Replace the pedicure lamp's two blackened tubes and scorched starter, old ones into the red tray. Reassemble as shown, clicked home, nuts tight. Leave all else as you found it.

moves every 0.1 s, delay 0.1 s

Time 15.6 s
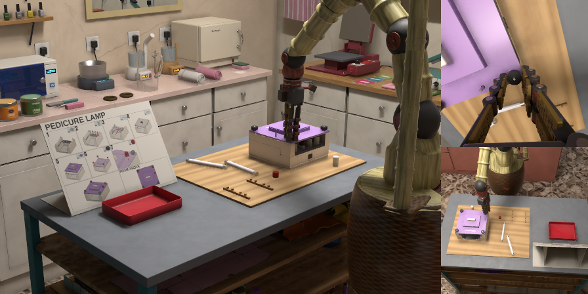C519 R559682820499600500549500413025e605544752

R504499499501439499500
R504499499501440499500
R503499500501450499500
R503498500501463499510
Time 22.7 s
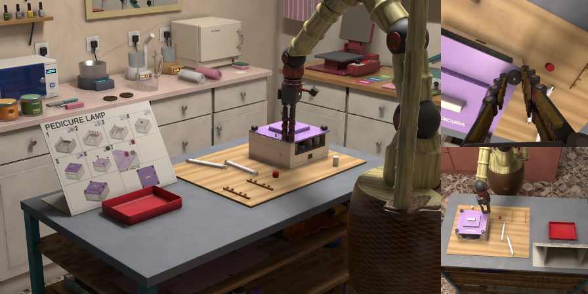C519 R559682820499600500475500403025e605544752

R504498497501438498500
R504498498501438498500
R504498498501437498500
R504498498501437499500
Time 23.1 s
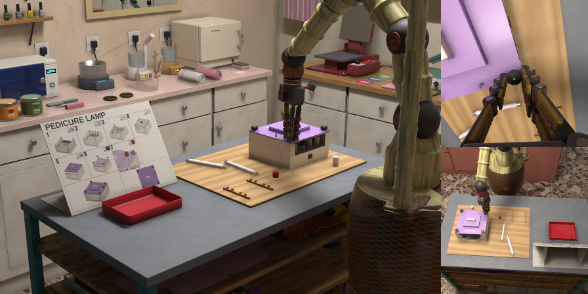C519 R559682820499600500557500418025e605544752

R503498499501440499500
R503498499501450499500
R503498499501463499510
R502498499500479499500
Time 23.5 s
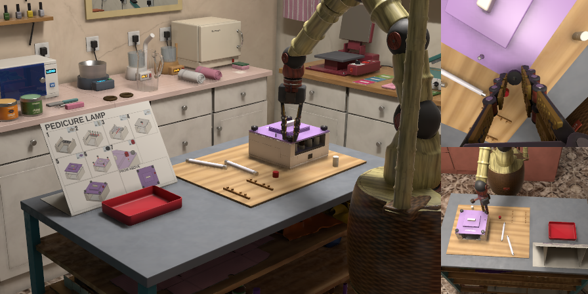C519 R560682819499600500600501491025e605544752

hold
R502498499500498499500
hold
hold
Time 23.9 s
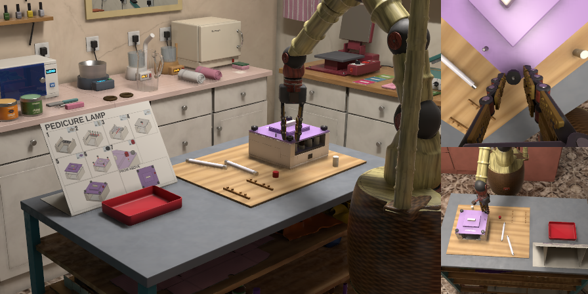C519 R560682819500600499600500503036e605544752

hold
hold
hold
R501499499500512500500
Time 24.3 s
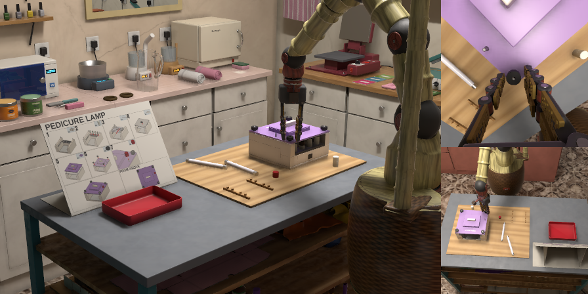C519 R560682819500600500600500503036e605544752

R501499499500526500500
R501499499500543500500
R501498499500554501500
R500498499500560501500
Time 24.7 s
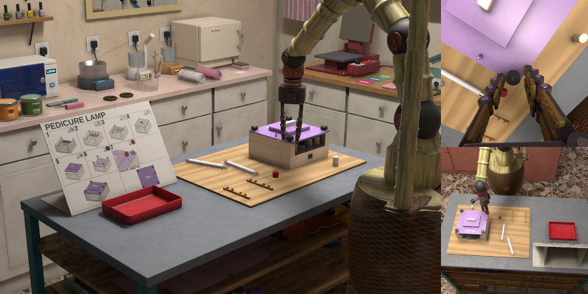C519 R560682819500600500596500471036e605545752

R501498499500561500500
R500498499500561500500
R500499499500562500500
R501499499500562501500
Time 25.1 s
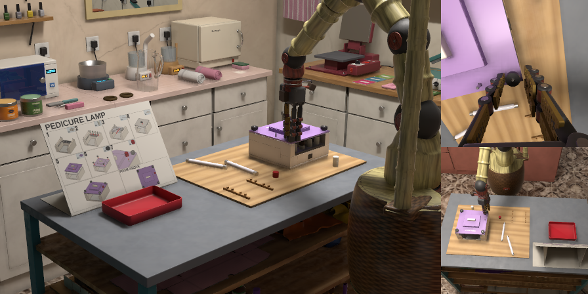C519 R560682819500600500541500409036e605544752

R501498499500562501500
R501498500500561501500
R500498499499561500500
R501499499499562500500
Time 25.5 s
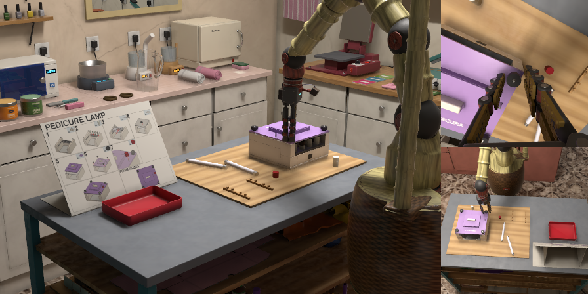C519 R560682819500600500448500415036e605545752

R500498499500562501500
R501498499500562501500
R501498499500561501500
R501498499500561500500
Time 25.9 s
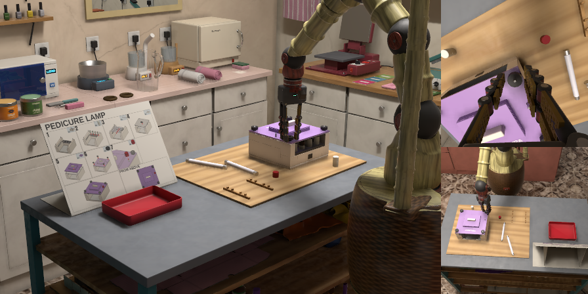C519 R560682819500600500403500475036e605545752

R500498499500561500500
R500498499500562501500
R501499499500562501500
R501499499500562501500
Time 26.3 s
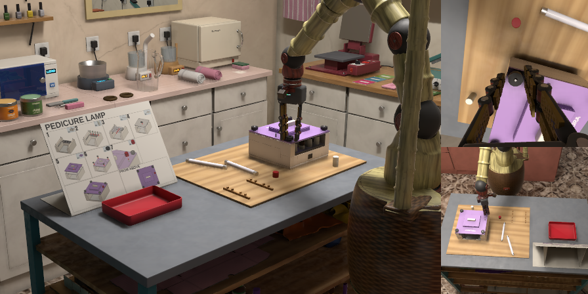C519 R560682819500600500418500557036e605545752

R501498499500561501500
R500498499500561501500
R501498499500560501500
R500498499500550501500
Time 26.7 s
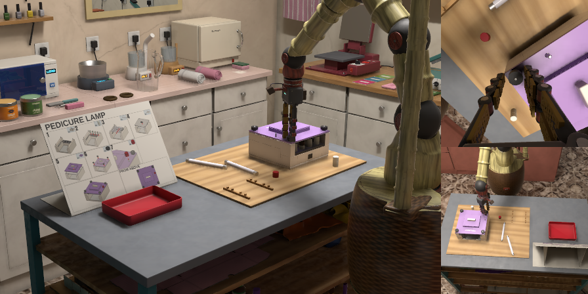C519 R560682819500600500490500600036e605545752

R501498499500536500483
R500498499500520500500
hold
hold
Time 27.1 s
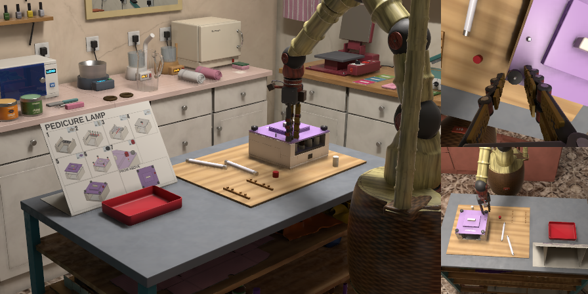C519 R560682819500600500543500590036e605545751

R501499499
hold
hold
hold
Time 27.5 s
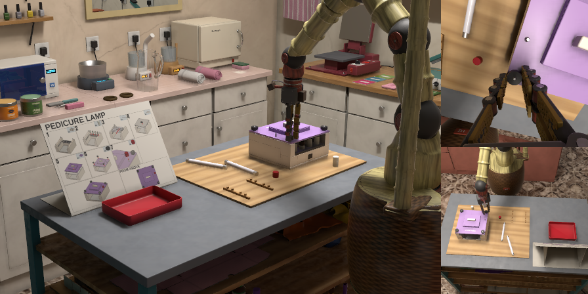C519 R560682820500600500544500590026e605545752

hold
hold
R501498498500498500500
R501498498500488500500
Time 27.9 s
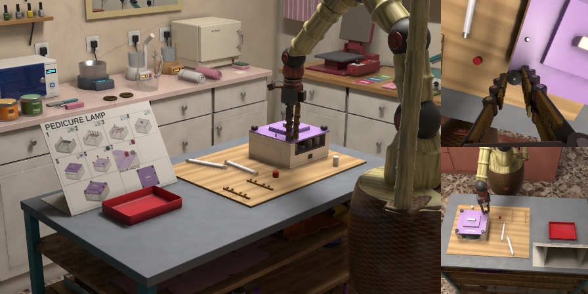C519 R560682820500600500544500590026e605545751

R501498498500475500500
R501498498500458500500
R501498498500446499500
R501498498500439499500
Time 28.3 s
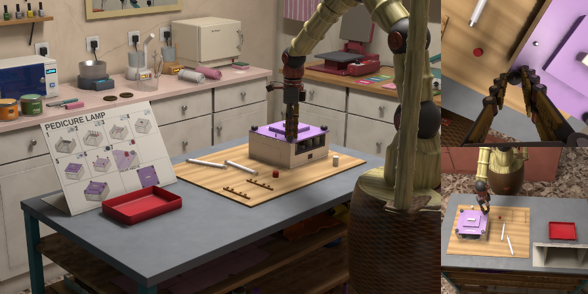C519 R560682820500600500513500599025e605545751

R501498498500438499500
R501498497500438500500
R501498497500438499500
R501498497500437499500
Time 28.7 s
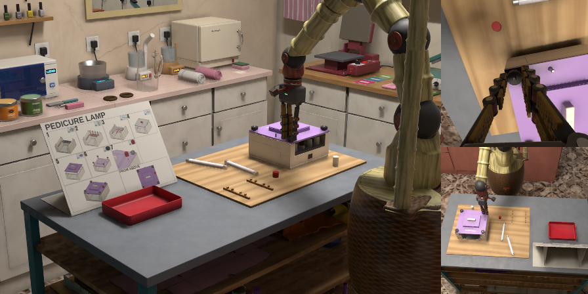C519 R560682820500600500434500575025e605545752

R501498496500437499500
R501498496500438499500
R502498496500438499500
R502498496500438499500
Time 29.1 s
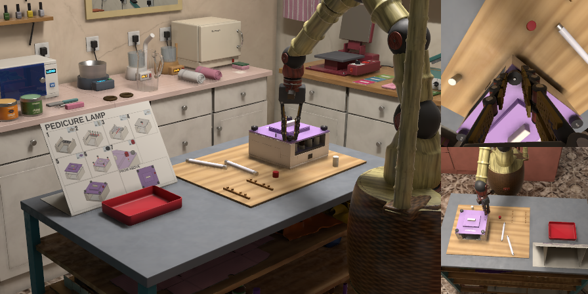C519 R560682820499600501400499499025e605545751

R502498496500437498500
R503498496500437498500
R503498496500438498500
R503498497500438498500
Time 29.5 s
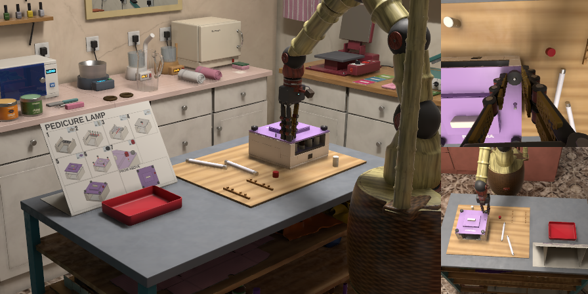C519 R559682820499600500445500416025e605544751

R503498497501437498504
R503498497501437498500
R503498497501438498500
R503498498501438499500
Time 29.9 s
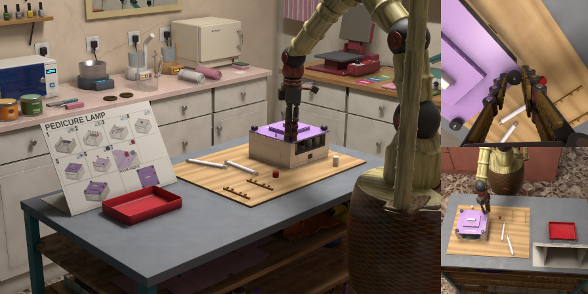C519 R559681820499600500518500402025e605545751

R503498498500438499500
R503498498500437499500
R503499498501439499500
R503499499501450499500
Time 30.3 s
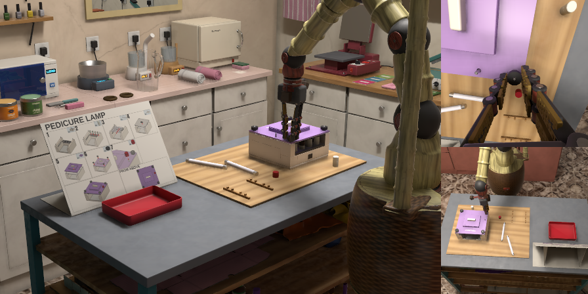C519 R559681820499600500586501450025e605545751

R503498499501463499510
R502499499500479499500
Re495498506
hold
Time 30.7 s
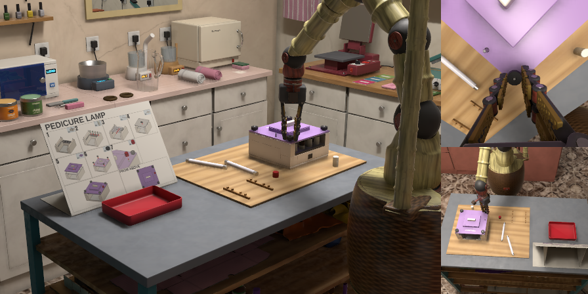C519 R560681819499600500600501502025e605545751

hold
hold
R501498499
hold
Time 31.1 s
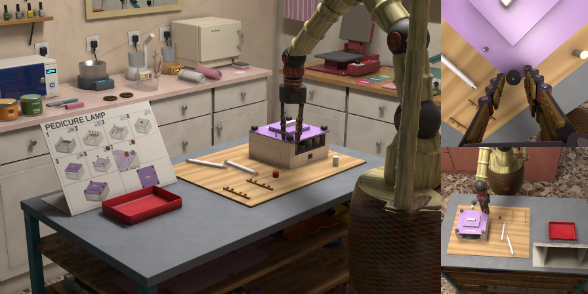C519 R560681819500600500600500503036e605544752

hold
hold
R500498499500512500500
R500498499500526500500
R501499499500542500500
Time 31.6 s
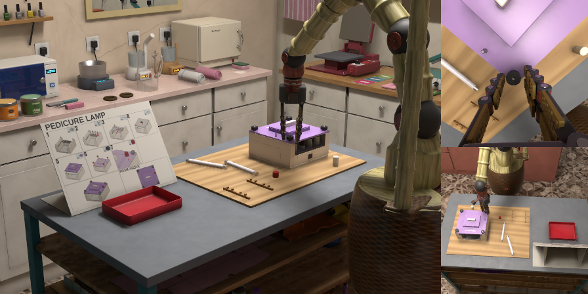C519 R560681819500600500599500486036e605544752

R501499499500553500500
R501498499500560501500
R500498499500562501500
R501498499500562500500
